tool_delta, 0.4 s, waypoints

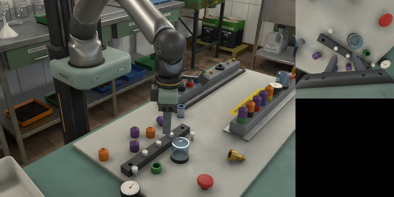R 51 444 667, -1 100 0, -6 0 -100, 45. Camera 542, 0 48 88, 100 0 0

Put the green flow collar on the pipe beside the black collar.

R478585526499500500500
